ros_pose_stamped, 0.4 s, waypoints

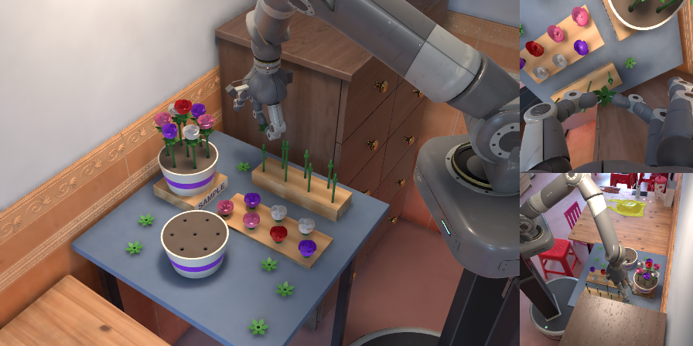R 388 -439 976, 1 -4 -100, 27 -96 4, 21, tips 0 -26 157, 30 108 169, 0 18 159, -30 108 169. Base. Camera 572 715 1827, -11 -75 -65, -99 15 0
pose: {position: {x: 0.3884, y: -0.4388, z: 0.9760}, orientation: {x: 0.991, y: 0.136, z: 0.004, w: 0.019}}
gripper: {position: 0.0212}
thumb: {thumb_x: 0.0000, thumb_y: -0.0262, thumb_z: 0.1574}
index: {index_x: 0.0303, index_y: 0.1084, index_z: 0.1694}
middle: {middle_x: 0.0000, middle_y: 0.0182, middle_z: 0.1593}
ring: {ring_x: -0.0303, ring_y: 0.1083, ring_z: 0.1694}
base: {forward: 0.0000, left: 0.0000, turn_left: 0.000}

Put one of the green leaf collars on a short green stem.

pose: {position: {x: 0.3917, y: -0.4552, z: 0.9781}, orientation: {x: 0.993, y: 0.117, z: 0.005, w: 0.023}}
gripper: {position: 0.0062}
thumb: {thumb_x: 0.0000, thumb_y: -0.0232, thumb_z: 0.1562}
index: {index_x: 0.0303, index_y: 0.1090, index_z: 0.1689}
middle: {middle_x: 0.0000, middle_y: 0.0135, middle_z: 0.1573}
ring: {ring_x: -0.0303, ring_y: 0.1090, ring_z: 0.1689}
base: {forward: -0.0001, left: 0.0000, turn_left: 0.000}
